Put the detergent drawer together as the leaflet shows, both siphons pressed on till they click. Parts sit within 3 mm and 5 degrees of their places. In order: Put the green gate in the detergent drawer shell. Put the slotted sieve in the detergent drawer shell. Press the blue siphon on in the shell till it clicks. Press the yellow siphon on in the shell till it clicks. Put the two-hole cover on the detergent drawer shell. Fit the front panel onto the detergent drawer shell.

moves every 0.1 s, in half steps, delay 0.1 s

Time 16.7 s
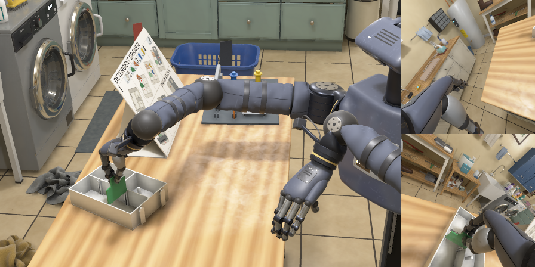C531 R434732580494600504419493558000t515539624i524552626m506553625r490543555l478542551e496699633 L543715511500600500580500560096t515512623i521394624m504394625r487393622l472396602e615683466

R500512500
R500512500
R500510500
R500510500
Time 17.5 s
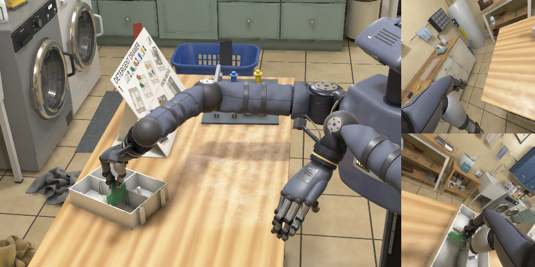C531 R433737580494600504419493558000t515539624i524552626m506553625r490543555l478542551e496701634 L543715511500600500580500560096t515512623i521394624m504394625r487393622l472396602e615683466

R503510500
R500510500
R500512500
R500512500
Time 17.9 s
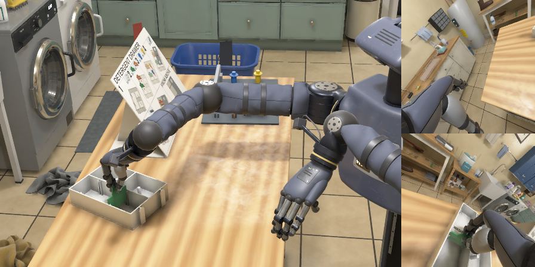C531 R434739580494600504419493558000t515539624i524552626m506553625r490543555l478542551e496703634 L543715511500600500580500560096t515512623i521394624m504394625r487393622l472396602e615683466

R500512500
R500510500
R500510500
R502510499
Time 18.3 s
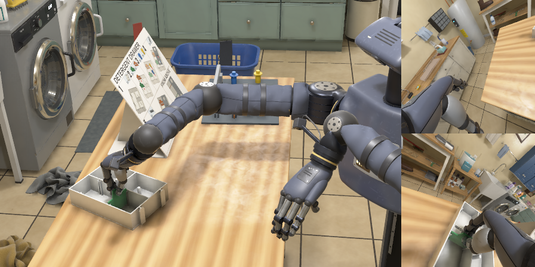C531 R434742580494600504419493558000t515539624i524552626m506553625r490543555l478542551e495704634 L543715511500600500580500560096t515512623i521394624m504394625r487393622l472396602e615683466

R502510499
hold
hold
R500500500t502509497i499495498m500497499
R500498500t501504499i500498499m500499499
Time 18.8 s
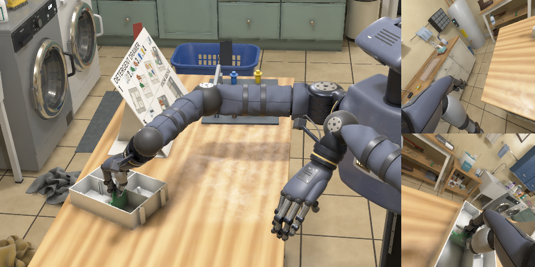C531 R434743580494600503419493558000t515539624i524552626m506553625r490543555l478542551e495705635 L543715511500600500580500560096t515512623i521394624m504394625r487393622l472396602e615683466

Rt500499500i500501500m500501500
R500492500t500498500i500502500m500502500
R501476502t500497500i500503500m500503500
R505458506t500496500i500504500m500504500
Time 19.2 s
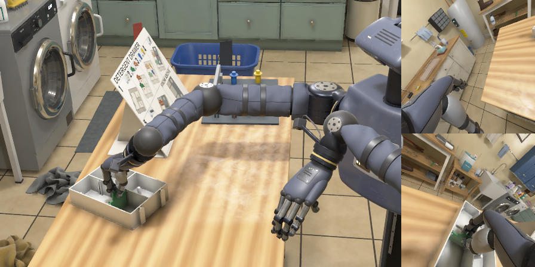C531 R434743580494600504419493558002t515537624i524554626m506555625r490543555l478542551e495704634 L543715511500600500580500560096t515512623i521394624m504394625r487393622l472396602e615683466

R519444528t500490500i499513500m500510500r500498504l501498502e504476532
R534442554m500511500r500499503l500499503e509474561
R547458577500492500500r500498507l501498506e515484589
R557478590500486497500t500497500r500499504l500499504
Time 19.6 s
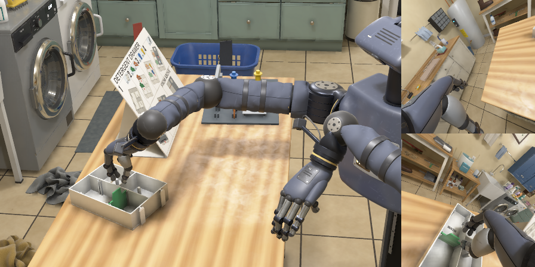C531 R437732585494600503419493558019t515529624i523564626m506563625r490542558l478541552e496700641 L543715511500600500580500560096t515512623i521394624m504394625r487393622l472396602e615682466

R562490596500486497500
R562494596500488497500i501500499r500500502l500500502
R562498596500488497500r500500502
R562498596500488497500r500500502
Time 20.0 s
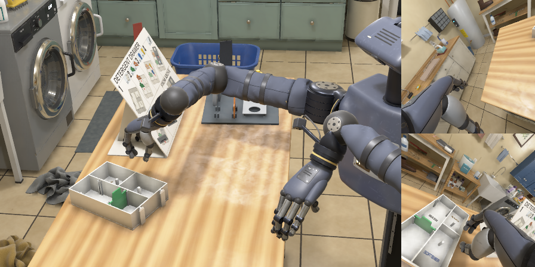C531 R450729605494600503414493550026t515527624i523567626m506567625r490541562l478540557e504701664 L543715511500600500580500560096t515512623i521394624m504394625r487393622l472396602e615683466

R562498596500490497500r500500502l500500501
R562498596499490496500
R562498596499488496500r500500502l501500501
R562496596500488497500r500499501
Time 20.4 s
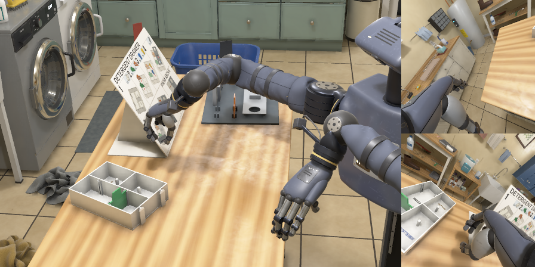C531 R463728625495600502410495543026t515526624i524567625m506568625r490541565l478540558e518705685 L543715511500600500580500560096t515512623i521394624m504394625r487393622l472396602e615683466

R562496596500490497500e602524573
R562496596500490497500l500499501e606532565
R560496595499490498500e610540554
R560496595499488498500e614540543
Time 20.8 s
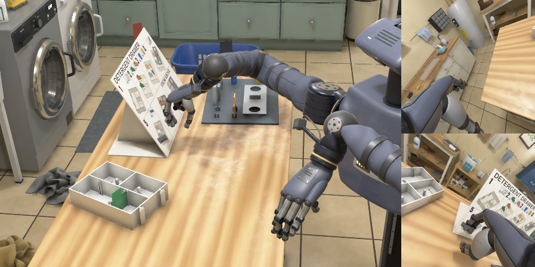C531 R477728646496600502406496535026t515526624i524567625m506568625r490540566l479539559e540710702 L543715511500600500580500560096t515512623i521394624m504394625r487393622l472396602e615683466

R562498594500488497500
R562498596500490497500
R560498595500490497500e610544511
R560498595500490497500e602548502
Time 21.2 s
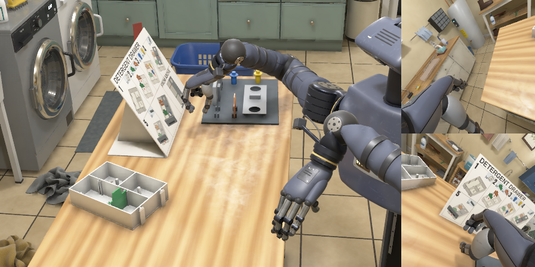C531 R490727666497600501404497527026t515526624i524567625m506568625r490540566l479539560e565718709 L543715511500600500580500560096t515512623i521394624m504394625r487393622l472396602e615683466

R560498595500490497500e594542494
R560496595499488498500e584538488
R560496595499488498500e575534485
R560498595500490497500e563528484
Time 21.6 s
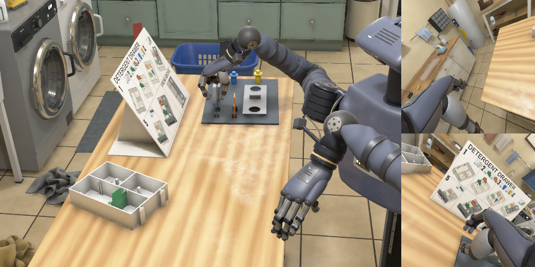C531 R504726686499600500402499519026t515526624i524567625m506568625r490540566l479539560e586728708 L543715511500600500580500560096t515512623i521394624m504394625r487393622l472396602e615683466

R559504593500490497500e552526483
R553512585500488497500e525542480
R538524559e491558479
R519532531e473566478
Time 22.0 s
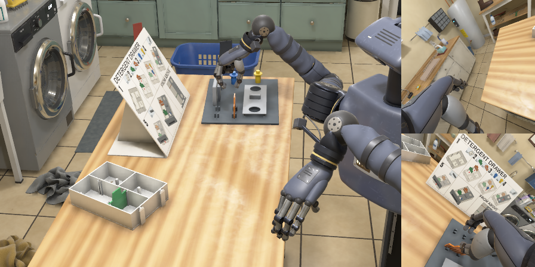C531 R516727706500600499401500511026t515526624i524567625m506568625r490540566l479539560e596735704 L543715511500600500580500560096t515512623i521394624m504394625r487393622l472396602e615683466

R506528511e474550482
R500518500e481530489
R500510497e490516493
Re492510496
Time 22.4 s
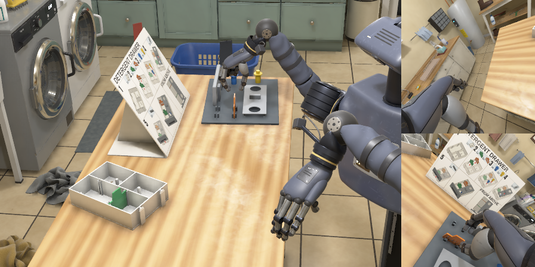C531 R519733710500600499401500510026t515526624i524567625m506568625r490540566l479539560e591746700 L543715511500600500580500560096t515512623i521394624m504394625r487393622l472396602e615683466

R500502500
hold
hold
hold
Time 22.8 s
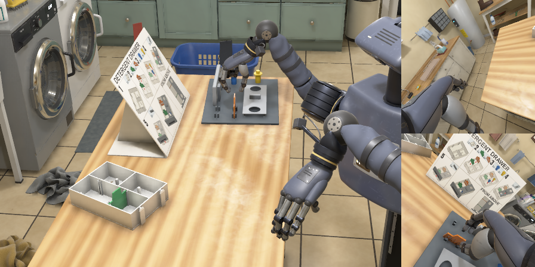C531 R519734710500600500401500510026t515526624i524567625m506568625r490540566l479539560e590747700 L543715511500600500580500560096t515512623i521394624m504394625r487393622l472396602e615683466

R500518500501498502500t500505500i500496500m500495500e485528487
R498536501501496502500e462554471
R497540500e452562464
R497534500t500504500i500496500m500495500e452552464
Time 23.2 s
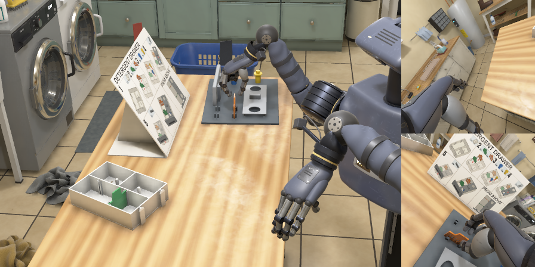C531 R519739710499600500400499509018t515530624i524564625m506563625r490540566l479539560e587753697 L543715511500600500580500560096t515512623i521394624m504394625r487393622l472396602e615683466

R500522500t500504500m500495500e467532477
Ri500496500m500495500e488512491
R498502501t500504500i500496500m500495500
Rt500504500i500496500m500495500
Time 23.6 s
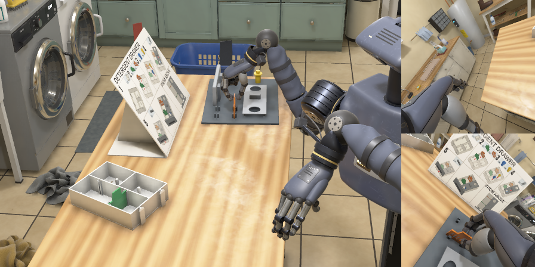C531 R519742710500600500400499509009t515534624i524560625m506558625r490540566l479539560e581759693 L543715511500600500580500560096t515512623i521394624m504394625r487393622l472396602e615683466

Rt500504500i500496500m500495500
Rt500504500i500496500m500495500
Rt500504500i500496500
Rt500499500i500496501m500500499e492504496
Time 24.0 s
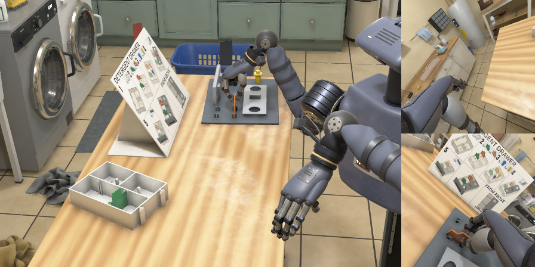C531 R519742710500600500400500509001t515538625i524555625m507553626r490540566l479539560e581759692 L543715511500600500580500560096t515512623i521394624m504394625r487393622l472396602e615683466

R501500502t500503499i499500500m500498499
R499500498t500507498i499498499m499496498r500500499l500501499
Rt501512496i498497497m499493497r500500497l501500497
Rt501512496i499496498m499493497
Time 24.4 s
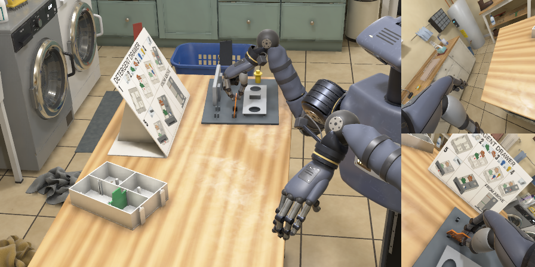C531 R520742710500600500400500509000t515538625i524554626m506553626r490540565l478539559e581760692 L543715511500600500580500560096t515512623i521394624m504394625r487393622l472396602e615683466

Rt501512496i499495498m500492497r500500497l501501497
Rr500500497l501500497
Rr500500497
Rr500500497l500500498
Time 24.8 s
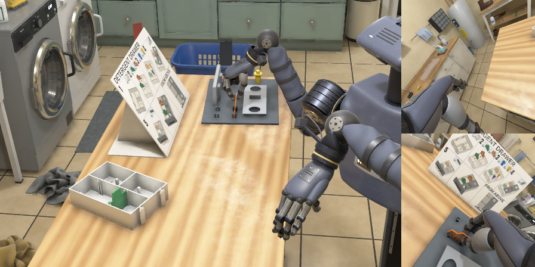C531 R520742710499600500400499509000t515539624i524553625m507552626r490540561l479539555e581760692 L543715511500600500580500560096t515512623i521394624m504394625r487393622l472396602e615683466

R493496498e502492503 L494496499
R493486498r500501497l500500498e504482502 L494486499e500484500
R496472498e503470500 L497472500e500470500
R501458502i499496498l500501498e494462499 L500458500e498460501
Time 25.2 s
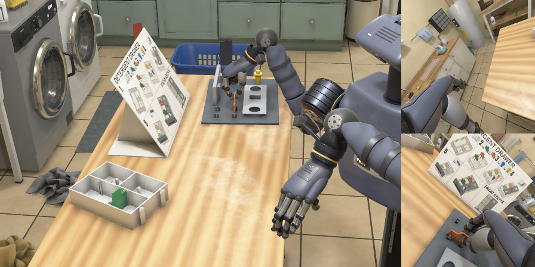C531 R518740710500600500400500508000t515539624i524553625m507552626r491540558l479539553e581758692 L543713511500600500580500561096t515512623i521394624m504394625r487393622l472396602e615681466

R504448502e491454502 L501448502e498454501
R503446500r499501499e494452505 L500446503e498452501
R500454500e498454504 L498454501e498456501
R498458501r499501499l500501499e500458500 L500460500e500460500
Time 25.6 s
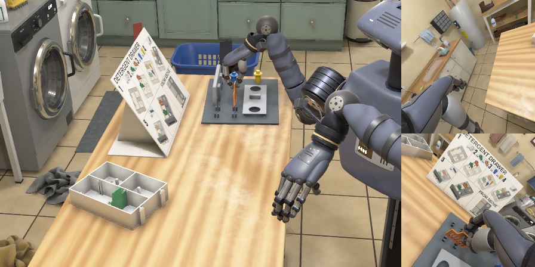C531 R519729710500600500400500509000t516539624i524554625m507552626r490541557l479541552e580749693 L543702511500600500580500561096t515512623i521394624m504394625r487393622l472396602e615672466

R500458500e502458499 L502460499e502458499
R500456500e500456500 L502456499e502456499
R502458499i499496499r500502499e500458500 L502456499e500456500
R500458500e500458500 L500458500e500458500
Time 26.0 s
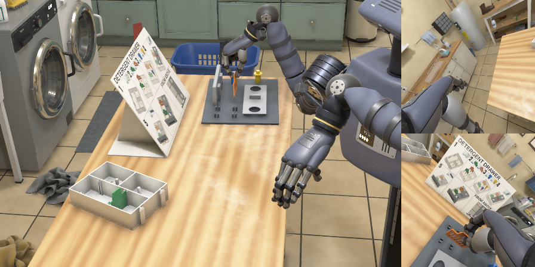C531 R519720710500600500400500509000t516539624i524554625m507552626r490541556l478541551e580739693 L543693511500600500580500560096t515512623i521394624m504394625r487393622l472396602e615663466

R500460500e500458500 L500460500e500458500
R499460498e507456502 L502460499e502460499
R499460498e507456502 L502460499e502460499
R500464500e505462496 L500466500e499462498
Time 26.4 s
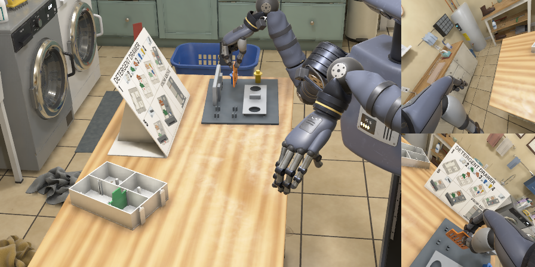C531 R519711710500600500400500509000t516539624i524554625m507552626r490543556l478542551e580730693 L543684511500600500580500560096t515512623i521394624m504394625r487393622l472396602e615654466

R500476500e504472492 L500478500e499470498
L500490500
hold
hold
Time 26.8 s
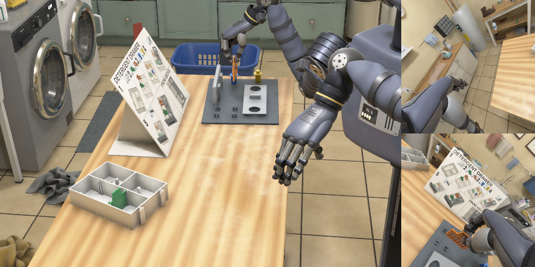C531 R519707710500600500400500509000t516539624i524554625m507552626r490543556l478542551e581724692 L543680511500600500580500560096t515512623i521394624m504394625r487393622l472396602e615647466

L500498500
hold
R499496498
R493484490e505482514
R482474476500502500500e511468524
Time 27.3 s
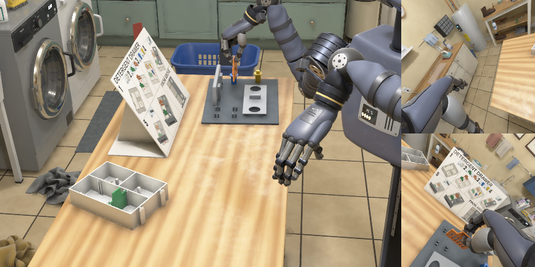C531 R519707710500600500400500509000t516539624i524554625m507552626r490543556l478542551e581724692 L543680511500600500580500560096t515512623i521394624m504394625r487393622l472396602e615648466

R460480455500506500500e520458530
R443494435500510500500e518456529
R433506423500510500500e497462525
R429512418498510501500t499511496m499493496e483460523
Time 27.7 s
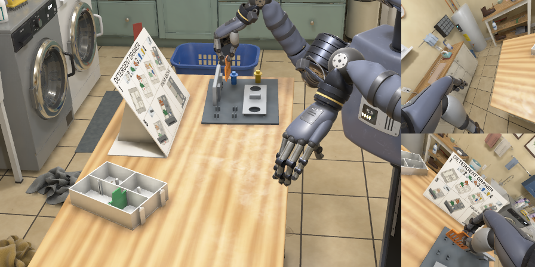C531 R511703701500600501401500513000t516539624i524554625m507552626r490543556l478542551e584716698 L543680511500600500580500560096t515512623i521394624m504394625r487393622l472396602e615648466

R428512416498510501500
R428512416500510503500
R427512418501510502500e443448524
R427514418500510500500
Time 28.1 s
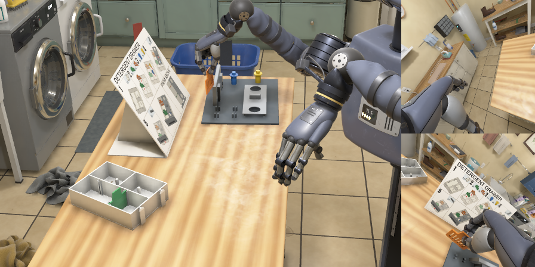C531 R495706684500600500402500520000t516539624i524554625m507552626r490543556l478542551e577708703 L543680511500600500580500560096t515512623i521394624m504394625r487393622l472396602e615648466

R429514418498510501500
R429512418500510503500e409456497
R428512416501510502500e400452488
R427512418500512500500
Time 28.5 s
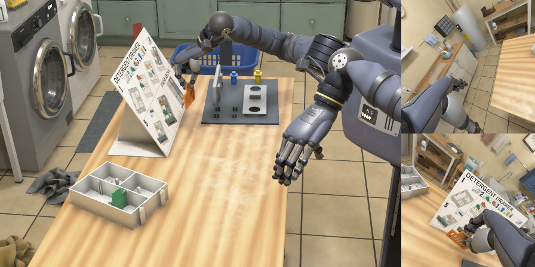C531 R480709666500600501404500527000t516539624i524554625m507552626r490543556l478542551e560696705 L543680511500600500580500560096t515512623i521394624m504394625r487393622l472396602e615648466

R428512419498510501500
R429512418498510501500
R429512418500510503500
R429512418501510502500
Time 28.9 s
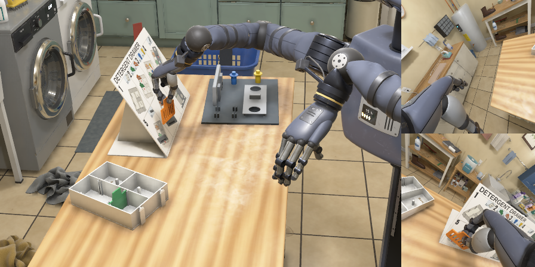C531 R464712649500600500406500535000t516539624i524554625m507552626r490543556l478542551e538683700 L543680511500600500580500560096t515512623i521394624m504394625r487393622l472396602e615648466

R429512418500510500500
R428512416498510501500
R428512416498510501500e424442415
R429512418500510500500e430446405
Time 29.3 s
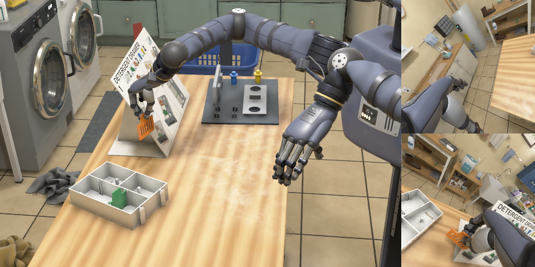C531 R448715631500600501409500542000t516539624i524554625m507552626r490543556l478542551e519669686 L543680511500600500580500560096t515512623i521394624m504394625r487393622l472396602e615648466

R429510418500510503500e436454398
R429512418500510503500e443472393
R429512418500510500500e451482387
R429514418500510500500
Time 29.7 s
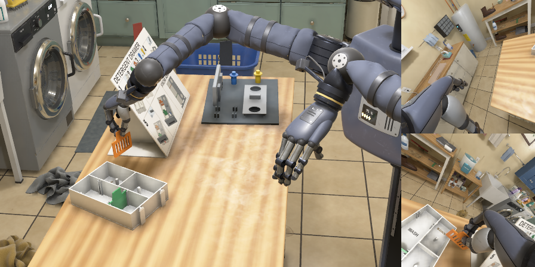C531 R433718614500600501413499549000t516539624i524554625m507552626r490543556l478542551e505659665 L543680511500600500580500560096t515512623i521394624m504394625r487393622l472396602e615648466

R432518421498510501500
R439522431498510501500
R459528453
R477528477
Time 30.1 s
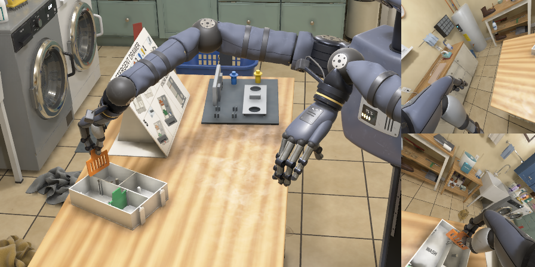C531 R418722597501600501417500555000t516539624i524554625m507552626r490543556l478542551e497660639 L543680511500600500580500560096t515512623i521394624m504394625r487393622l472396602e615648466

R491522495
R498514501
R501508502
R500504500
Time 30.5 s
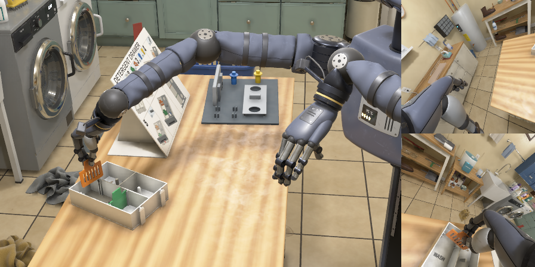C531 R415727594500600501417500556000t516539624i524554625m507551626r490543556l478542551e496664633 L543680511500600500580500560096t515512623i521394624m504394625r487393622l472396602e615648466

hold
hold
hold
hold
hold
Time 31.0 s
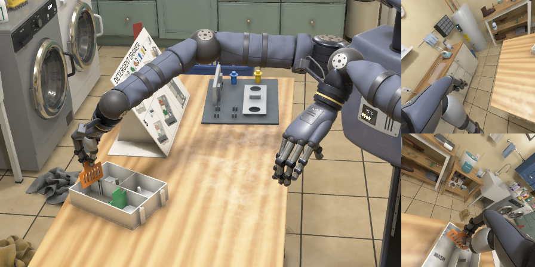C531 R415727594500600500417500556000t516539624i524554625m507551626r490543556l478542551e496664633 L543680511500600500580500560096t515512623i521394624m504394625r487393622l472396602e615648466

hold
R500498503
hold
hold
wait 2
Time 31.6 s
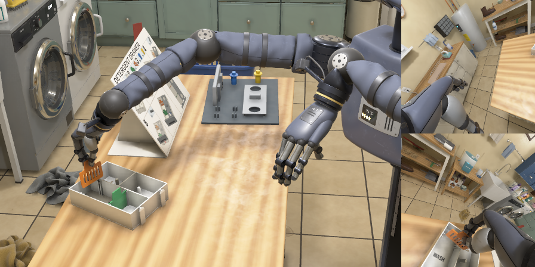C531 R415727595500600500417500556000t516539624i524554625m507551626r490543556l478542551e496664634 L543680511500600500580500560096t515512623i521394624m504394625r487393622l472396602e615648466

R500502497501496502500
R499502498501492504500
R499502498502488506500
R499502498502488506500
R498502497501488504500
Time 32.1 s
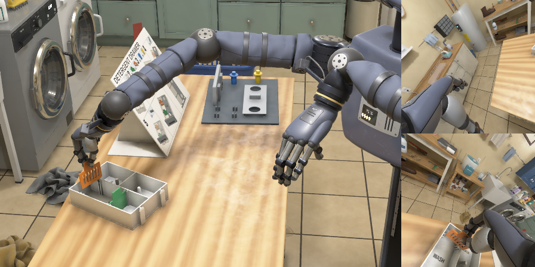C531 R415728594497600501414497551000t516539624i524554625m507551626r490543556l478542551e496664635 L543680511500600500580500560096t515512623i521394624m504394625r487393622l472396602e615648466

R499502498502492503500
R499500498501496502500
R500500500500498503500
R500500500e501492502
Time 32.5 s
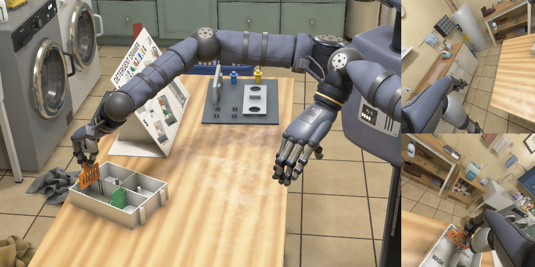C531 R414728594495600503411494546000t516539624i524554625m507551626r490543556l478542551e496664637 L543680511500600500580500560096t515512623i521394624m504394625r487393622l472396602e615648466

R500500500500498500500
hold
hold
hold
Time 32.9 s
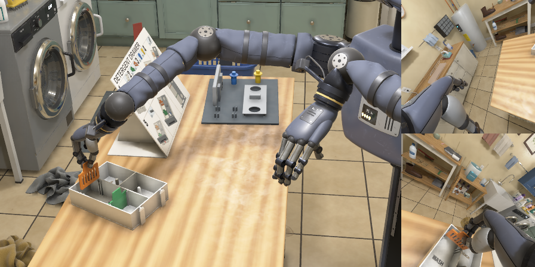C531 R414728594494600502411494544000t516539624i524554625m507551626r490543556l478542551e496663637 L543680511500600500580500560096t515512623i521394624m504394625r487393622l472396602e615648466

hold
R500502500500498500500
R500506500
R500510500t498510496
R500512500
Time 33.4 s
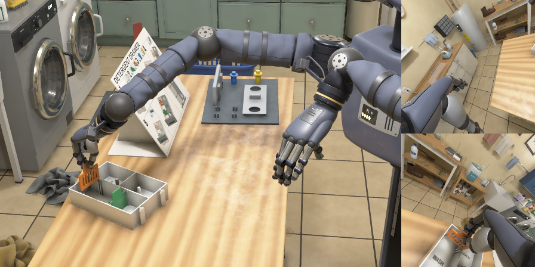C531 R414729594494600502410494544000t516539624i524554625m507551626r490543556l478542551e496663637 L543680511500600500580500560096t515512623i521394624m504394625r487393622l472396602e615648466

R500510500
R500510500
R502510499
R502512499
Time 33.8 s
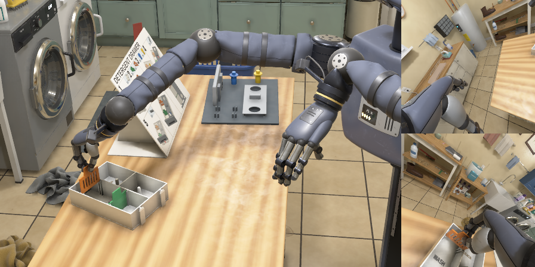C531 R414732594494600502410494544000t515539624i523554625m507551625r490543556l478542551e496665637 L543680511500600500580500560096t515512623i521394624m504394625r487393622l472396602e615648466

R500512500
R500512500
R500510500
R500510500
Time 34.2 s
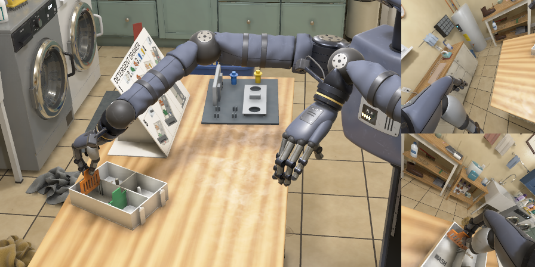C531 R414734593494600502410494544000t515539624i523554625m507551625r490543556l478542551e496666636 L543680511500600500580500560096t515512623i521394624m504394625r487393622l472396602e615648466

R500510500
R502512499
R502512499
R500512500
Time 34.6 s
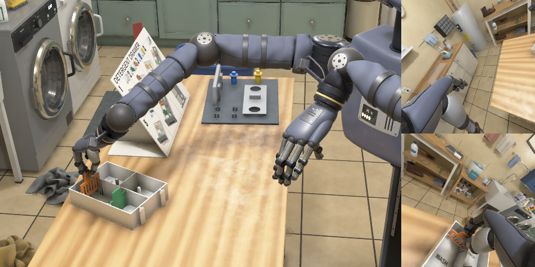C531 R414737593494600502410494544000t515539624i523554625m507551625r490543556l478542551e496667636 L543680511500600500580500560096t515512623i521394624m504394625r487393622l472396602e615648466

R500510500
R500510500
R500510500
R500512500
